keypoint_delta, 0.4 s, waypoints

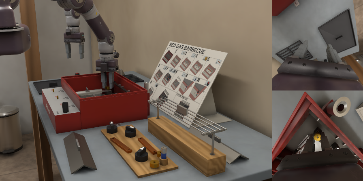R -137 368 1414, 0 100 0, 97 0 -25, 24. L -323 261 1627, -1 100 -1, -96 0 29, 64. Base. Camera 439, 0 27 96, 100 2 0

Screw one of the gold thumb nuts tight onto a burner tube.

R500495499486499469511499533 L500500500 B500500500
